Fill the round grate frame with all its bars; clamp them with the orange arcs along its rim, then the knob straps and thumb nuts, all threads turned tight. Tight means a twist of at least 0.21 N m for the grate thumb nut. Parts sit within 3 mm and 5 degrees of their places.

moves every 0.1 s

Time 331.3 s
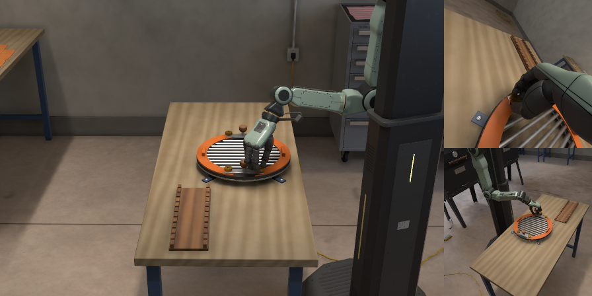C527 R532769742500600500428499430017t517538648i531576650m508572648r487551568e635718778

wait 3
Rt510523492i498486495m499493497
Rt504510498i499494499m500497499
R502500498t500499500i499500500m501500500
Ri500501500m500501500
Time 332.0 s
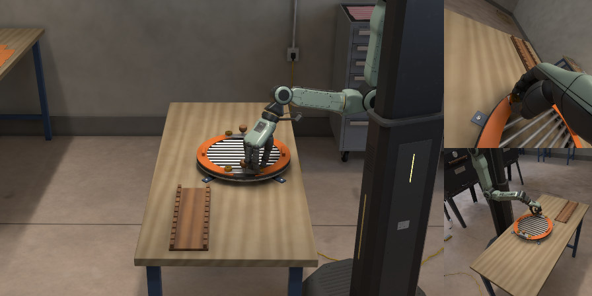C527 R532769742499600499428499430019t517537648i531577651m508573649r487551568e635718778

R502501499500501499500t501500500
Rt501500500i500501500m500501500
Rt501499500i500502500m500502500
R502500499t502494500i500506500m500507500r500499502
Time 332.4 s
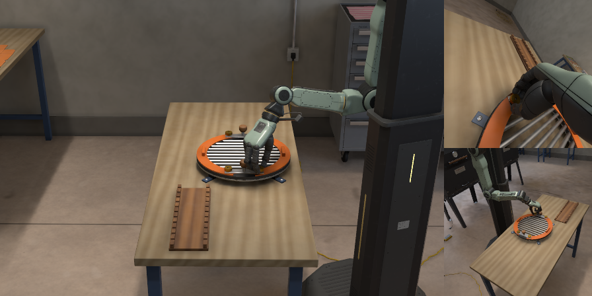C527 R532769741500600499428500431022t517535648i531579650m508575649r487551568e635718778

Rt503489500i500508500m500512500r500499506
Rt502488500i500510499m500515500r500499506
Rt501491500r500499507
Ri500504500m500504501r500499506
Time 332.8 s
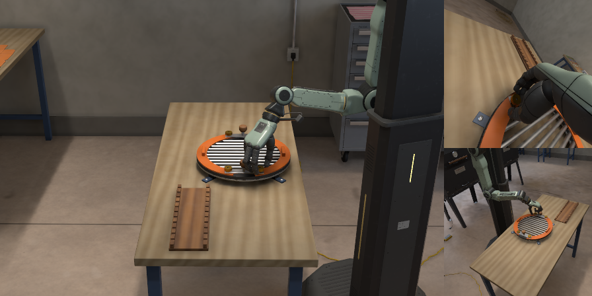C527 R533769741500600499428500431046t520524648i531588650m508589649r487550574e636718778

Rr500499505
hold
hold
hold
hold
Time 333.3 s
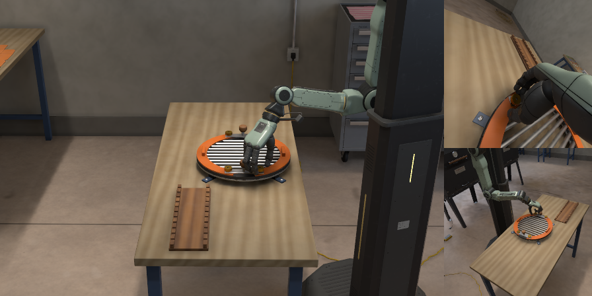C527 R533769741500600499428500431051t520521648i531591650m508591650r487549579e636718778

R500494501
R500485501
R502472501
R505462501
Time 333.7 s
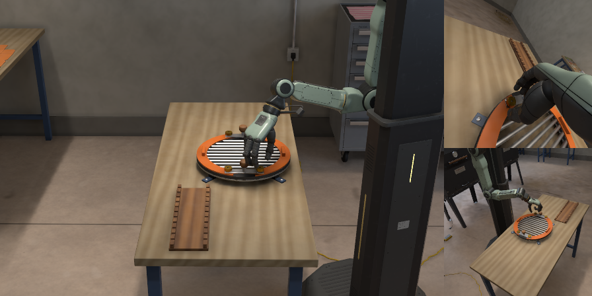C527 R533762742500600499428500431051t520521648i531591650m508591650r487549580e635718778

R510456503
R515454506
R520456507
R521460507
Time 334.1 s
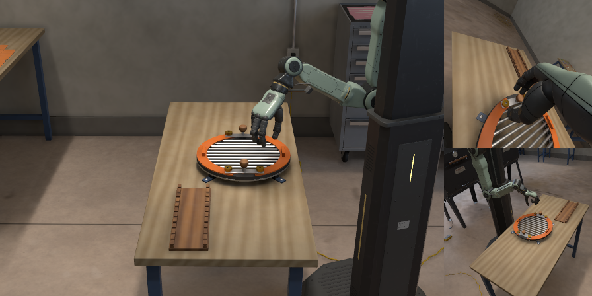C527 R540741744499600499428499431051t520521648i531591650m508591650r487549580e637718778

R518469506
R512479504
R506489502
R502496501
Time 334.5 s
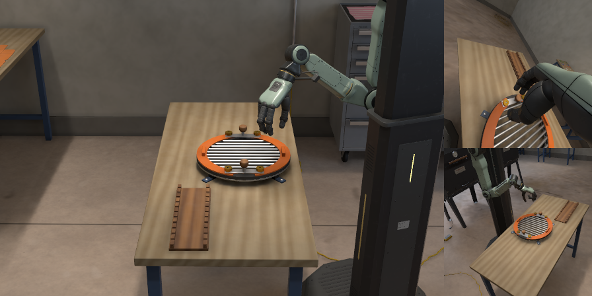C527 R545733746500600499428499431051t520521648i531591650m508591650r487549580e637718778

hold
hold
hold
hold
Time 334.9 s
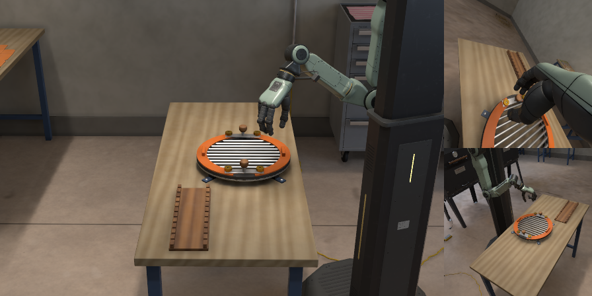C527 R545733746500600499428500431051t520521648i531591650m508591650r487549580e637718778

hold
hold
hold
hold
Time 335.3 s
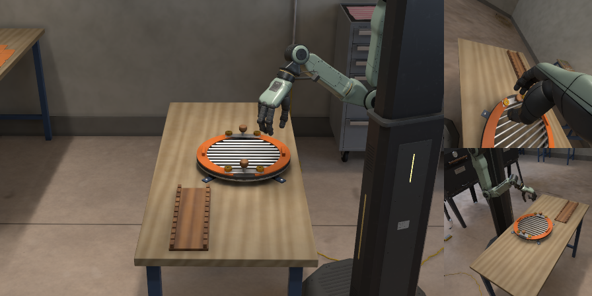C527 R545733746500600499428500431051t520521648i531591650m508591650r487549580e637718778

done
